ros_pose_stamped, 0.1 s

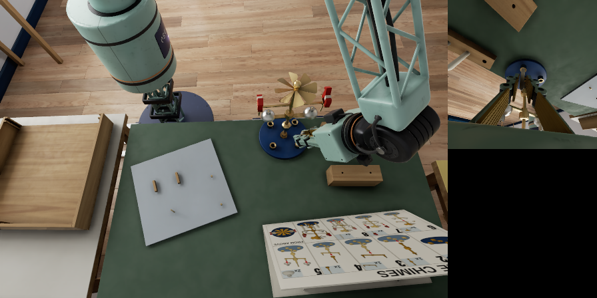R 636 -443 892, -28 41 -87, -84 -54 1, 20. Camera 466 -801 1602, -10 41 -91, 99 3 -10
pose: {position: {x: 0.6363, y: -0.4434, z: 0.8925}, orientation: {x: -0.848, y: 0.463, z: 0.228, w: 0.117}}
gripper: {position: 0.0203}

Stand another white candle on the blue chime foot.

pose: {position: {x: 0.6363, y: -0.4434, z: 0.8923}, orientation: {x: -0.848, y: 0.463, z: 0.228, w: 0.117}}
